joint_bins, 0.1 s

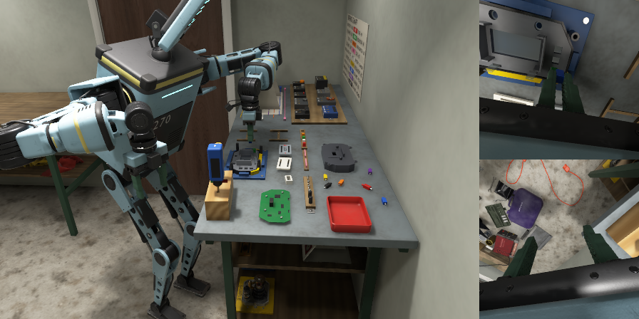R joints 126 84 -91 131 -83 96 -123, 352 -377 144, 1 0 -100, 17 99 0, 70. L joints 129 46 -107 133 -87 78 -72, 360 175 84, -1 0 -100, -40 92 0, 11. Torso joints 420. Base. Camera 1018 -985 650, -47 76 -44, 86 51 -4

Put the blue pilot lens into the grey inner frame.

128 128 128 128 128 128 128 162 123 126 126 127 122 126 130 0 128 128 128 128
